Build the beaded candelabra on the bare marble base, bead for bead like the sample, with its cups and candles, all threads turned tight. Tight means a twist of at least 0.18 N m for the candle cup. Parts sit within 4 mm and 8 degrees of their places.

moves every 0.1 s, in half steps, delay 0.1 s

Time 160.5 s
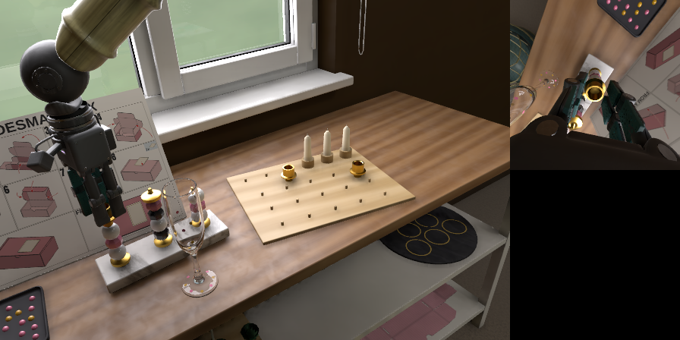C531 R424593386500600500426500567036e524470399

R500500500500424500500e517550588
R499500506500404500500
R500500502500398500500
R501498494500396500500
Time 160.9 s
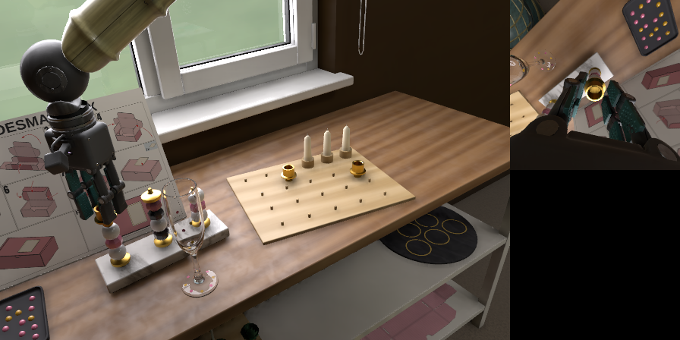C531 R424593387500600500401500516036e527479414

R501500496500394500500
R500502502500396500500
R500502500500394500500
R500500498500396500500
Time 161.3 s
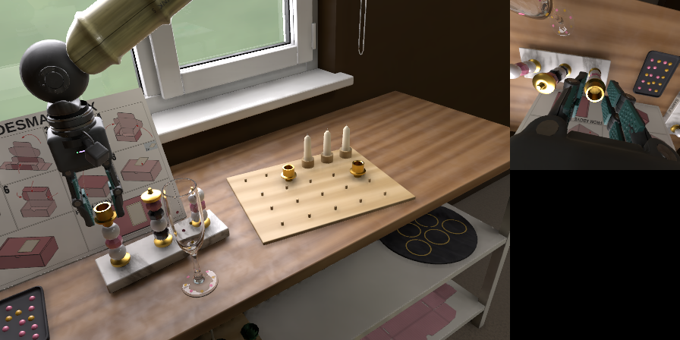C531 R424592386500600500414500449036e528485420

R500500498500396500500
R500502500500396500500
R500500500500394500500
R502500500500394498500e501528516
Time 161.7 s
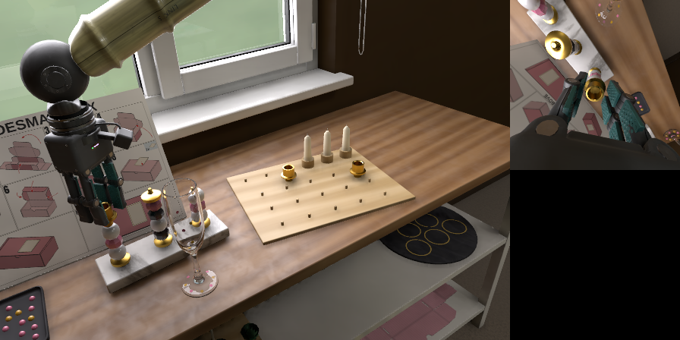C531 R424592386500600500476500403036e529493427

R500500500500396500500
R500500498500396500500
R500500500500394500500
R500500498500394500500
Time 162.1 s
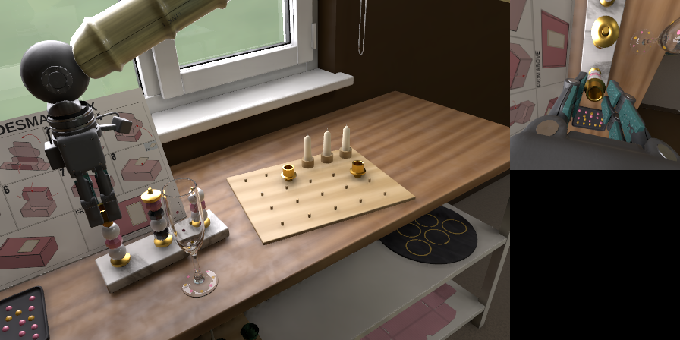C531 R424592386500600500553500415036e530499430

R502500498500396500500
R502500500500396500500
R500502500500394500500
R500500500500394500500
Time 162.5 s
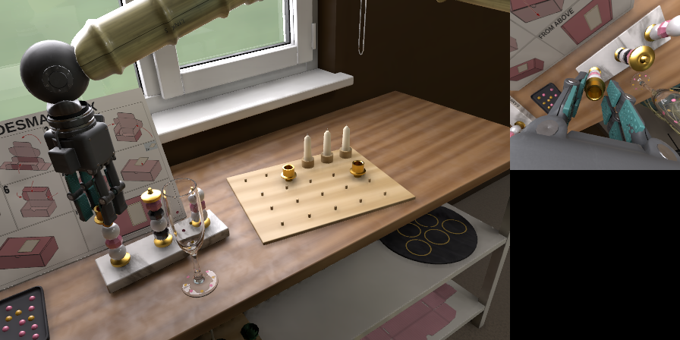C531 R424592386500600500599500488036e531507434

R500500498500396500500
R500500498500398500500
R500500500502400500500
R500500500500398500500
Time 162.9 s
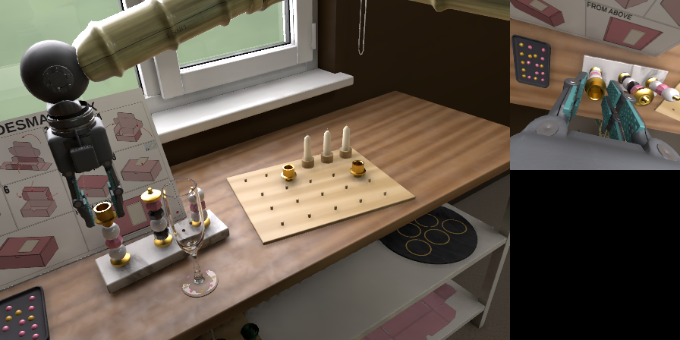C531 R424592386500600500584500554036e531510435

R500500500500400500500
R500500500500400500500
R500500498500400500500
R500502500500420500500
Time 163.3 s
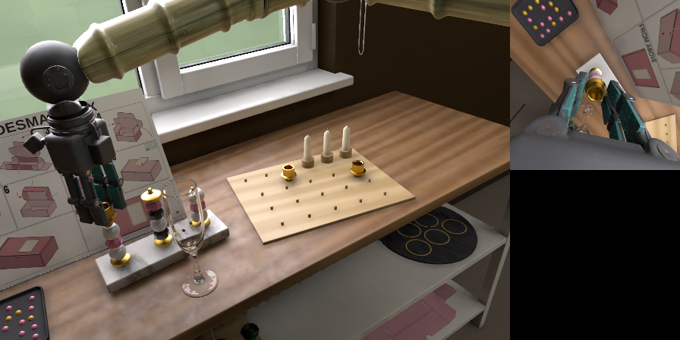C531 R424592386500600500513500599036e531515437

R500500500500460500500
hold
hold
R502500500502500500474
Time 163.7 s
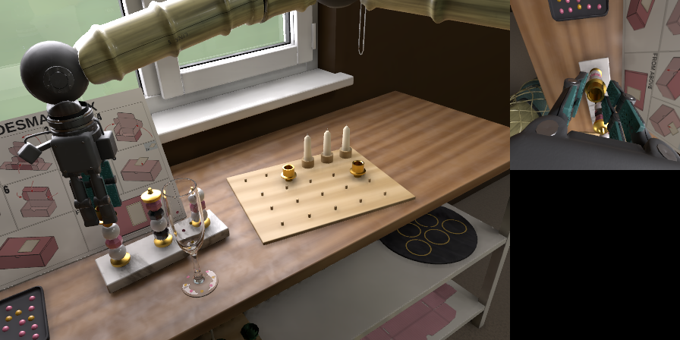C531 R424592386500600500486500599036e531516437

hold
hold
R500498498
R500498498500520500500
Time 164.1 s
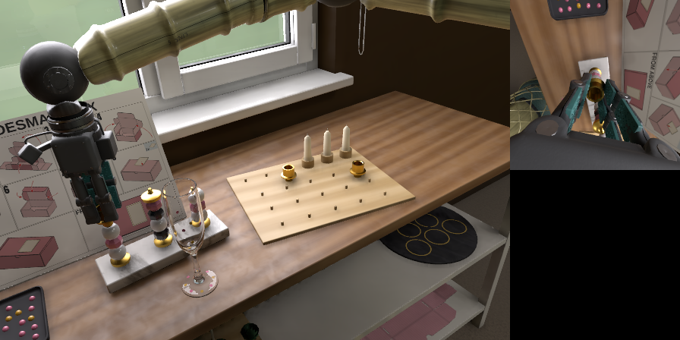C531 R424593387500600501486499599024e531515437

R500498498500560500500
R500498498500590500500
R500498498500598500500
R500498498500600500500
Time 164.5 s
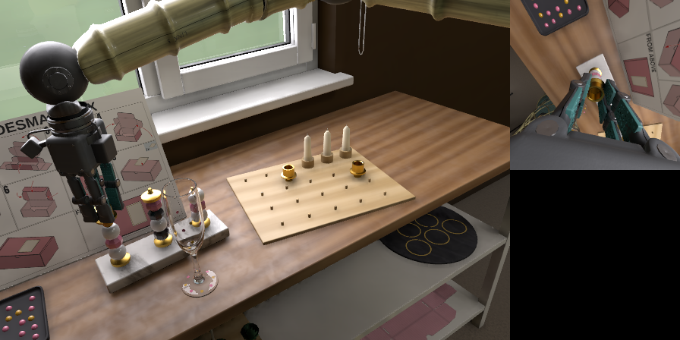C531 R424593387500600500534500594024e531513436

R500498498500600502500e498474492
R500498498500600502500
R500498498500602500500
R500498500500604500500
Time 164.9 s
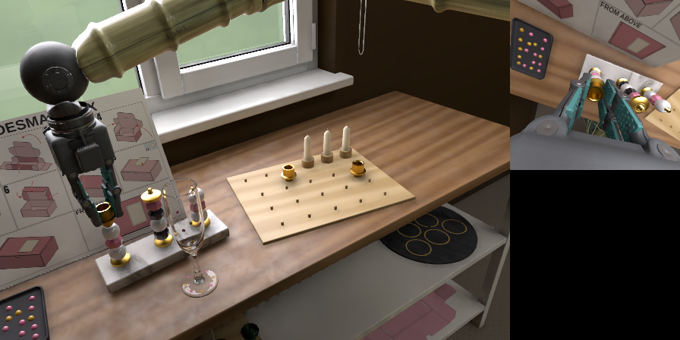C531 R424593386500600500585500553024e531509435

R500498500500606502500
R500498500500604502500
R500498500500604500500
R500498500502604500500
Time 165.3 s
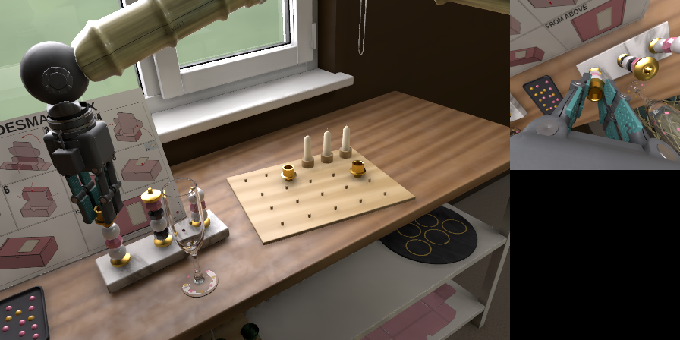C531 R424593386500600500595500468024e530504433

R502498500502606500500
R502498500502604500500
R502498500502606500500
R502498500502604500500e495464479
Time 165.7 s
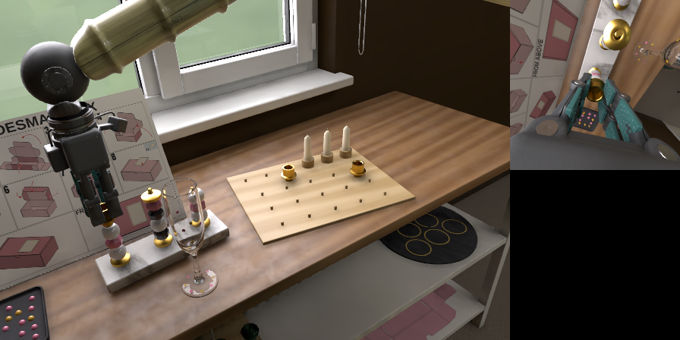C531 R424593386500600500552500414024e530500431

R502498500502604500500
R502498500502604500500
R502498500502606500500
R502498500502606500500
